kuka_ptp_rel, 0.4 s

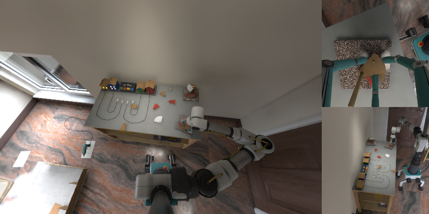R joints 91 70 -83 144 89 -93 -47, 415 -242 56, 0 0 -100, -52 85 0, 39, tips 0 -27 199, 22 12 198, -23 13 199. Torso joints 260. Base. Camera 143 -9 965, 46 0 -89, -2 -100 0

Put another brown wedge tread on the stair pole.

PTP_REL {A1 0.09, A2 -0.01, A3 0.10, A4 0.01, A5 0.17, A6 -0.09, A7 0.02}
GRIP(43.2)
SET_thumb({thumb_x 0.0, thumb_y -9.5, thumb_z 1.5})
SET_index({index_x 10.3, index_y 5.3, index_z 2.8})
SET_middle({middle_x -11.6, middle_y 7.6, middle_z 3.0})
